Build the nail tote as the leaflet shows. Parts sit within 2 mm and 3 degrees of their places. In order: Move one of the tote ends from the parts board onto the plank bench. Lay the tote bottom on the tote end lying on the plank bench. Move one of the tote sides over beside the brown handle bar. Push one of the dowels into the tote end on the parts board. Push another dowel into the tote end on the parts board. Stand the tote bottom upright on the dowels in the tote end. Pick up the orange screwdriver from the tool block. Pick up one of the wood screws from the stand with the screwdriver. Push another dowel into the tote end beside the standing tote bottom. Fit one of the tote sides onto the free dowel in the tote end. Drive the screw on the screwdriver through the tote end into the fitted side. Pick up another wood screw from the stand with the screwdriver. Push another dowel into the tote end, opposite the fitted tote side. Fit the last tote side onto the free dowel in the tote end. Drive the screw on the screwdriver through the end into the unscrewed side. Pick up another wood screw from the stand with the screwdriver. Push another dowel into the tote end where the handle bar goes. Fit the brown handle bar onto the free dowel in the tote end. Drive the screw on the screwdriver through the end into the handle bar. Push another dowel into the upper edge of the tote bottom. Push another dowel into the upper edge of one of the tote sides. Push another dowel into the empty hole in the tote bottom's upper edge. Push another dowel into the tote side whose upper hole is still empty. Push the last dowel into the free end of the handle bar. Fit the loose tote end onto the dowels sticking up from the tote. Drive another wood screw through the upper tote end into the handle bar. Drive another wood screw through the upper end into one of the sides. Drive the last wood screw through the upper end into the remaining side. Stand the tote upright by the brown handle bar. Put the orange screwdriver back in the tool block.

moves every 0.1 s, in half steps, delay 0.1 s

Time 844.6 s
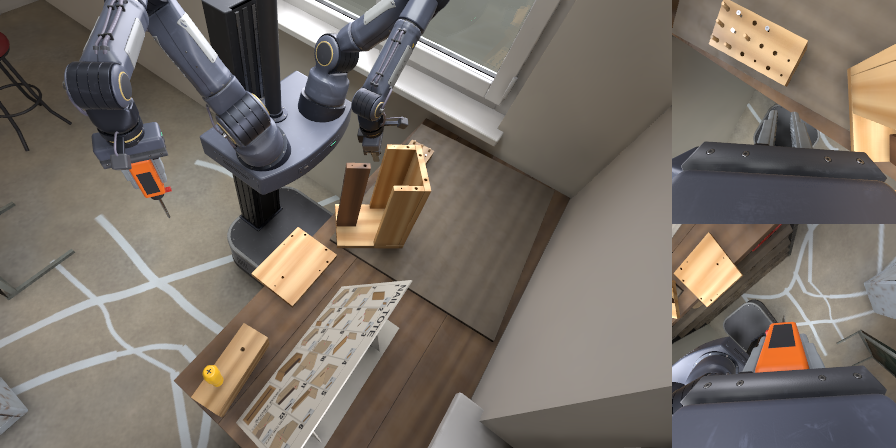C557 R421655373500600500408500461042e412597451 L558712456527595512480518404019e570604498

L605506539496538533500e535518618
L598506545494534528500e527520606
L593506554492532523500e515520597
L582512554491528518500
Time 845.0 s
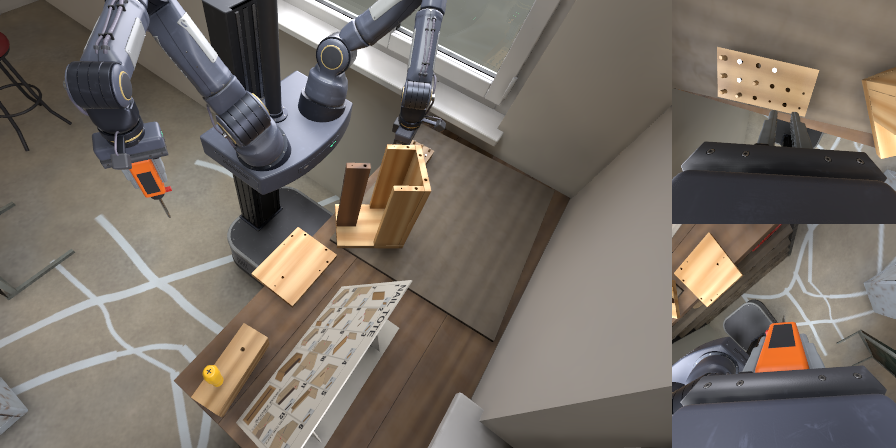C557 R421655373500600500408500461042e412597451 L579713464508600505454508412019e577607522

L566526546493522512500
L540534530495514507500
L519534513
L504524506
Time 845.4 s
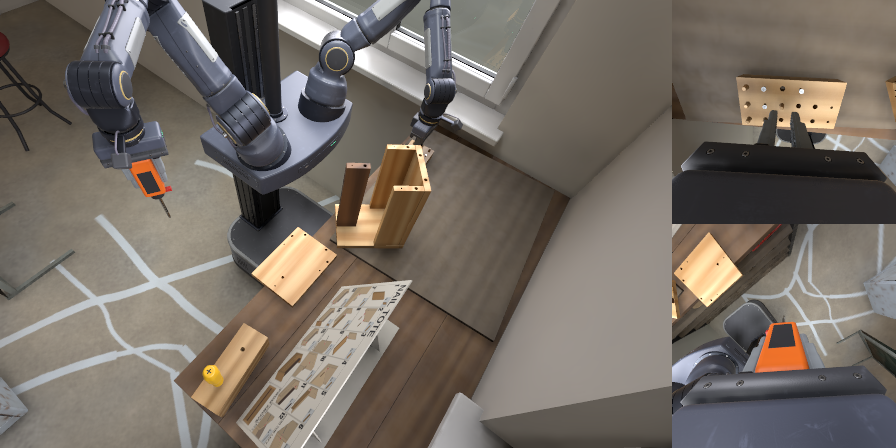C557 R421654373500600500408500461042e412597451 L591718472499600500442500419019e580612534

L499512502
L497502501
hold
hold
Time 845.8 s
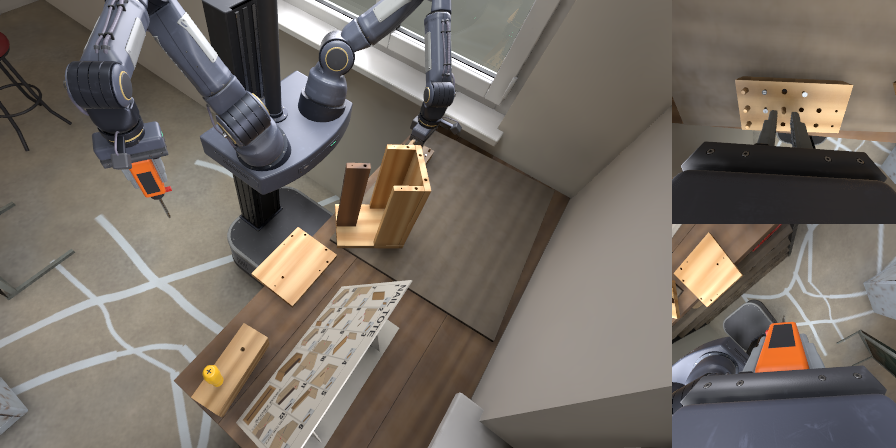C557 R421655373500600500408500461042e412597451 L591721472500600500442500419019e582614533

L499506502
L499512502
L498518499500502500500
L498520499
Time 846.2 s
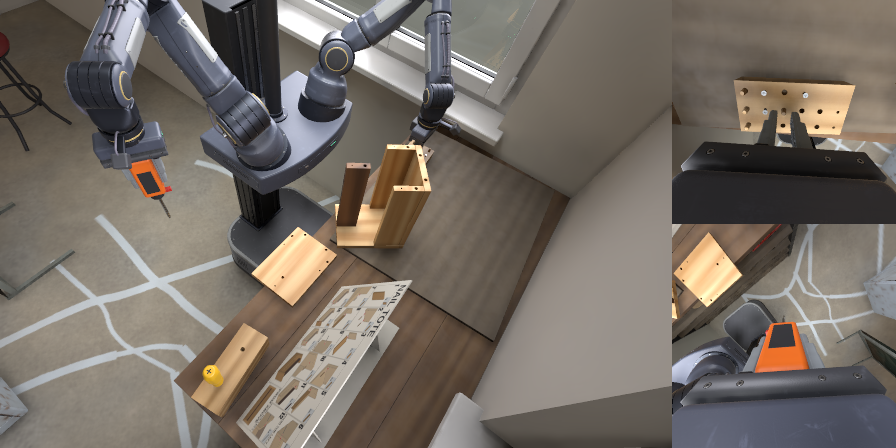C557 R421655373500600500408500461042e412597451 L591722472500600500442500419019e582614533

L499518502
L499514502
hold
hold
